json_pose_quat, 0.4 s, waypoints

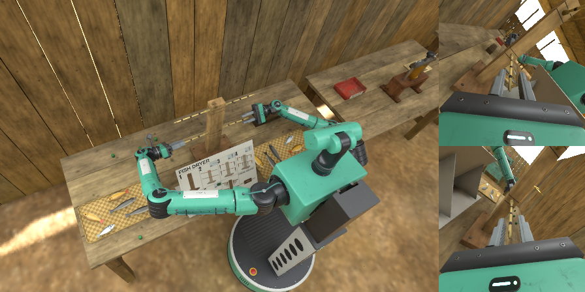R 573 7 202, 0 100 -1, 64 0 77, 26. L 572 385 200, 1 -100 0, -76 0 65, 26. Base. Camera -218 691 1481, 45 -31 -84, -47 -88 8
{"right": {"position": [0.573, 0.007, 0.202], "rotation": [0.240, -0.243, -0.667, -0.662], "gripper": 0.026}, "left": {"position": [0.572, 0.385, 0.200], "rotation": [0.641, 0.642, -0.295, 0.300], "gripper": 0.026}, "base": [0.000, 0.000, 0.000]}

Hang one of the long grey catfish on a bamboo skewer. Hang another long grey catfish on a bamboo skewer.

{"right": {"position": [0.569, -0.062, 0.193], "rotation": [0.248, -0.296, -0.704, -0.596]}, "left": {"position": [0.568, 0.449, 0.194], "rotation": [0.576, 0.676, -0.348, 0.300]}}
